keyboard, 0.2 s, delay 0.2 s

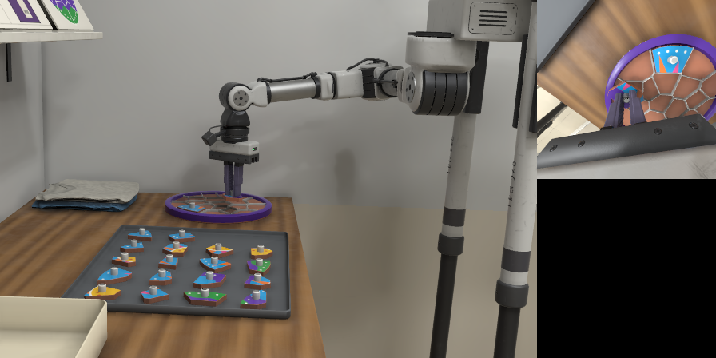R -70 372 1659, 0 100 0, -88 0 47, 11. Base. Camera 1184, 1 20 98, 100 -4 0

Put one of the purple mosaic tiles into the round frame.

> d2 f2 w32 q5 x11
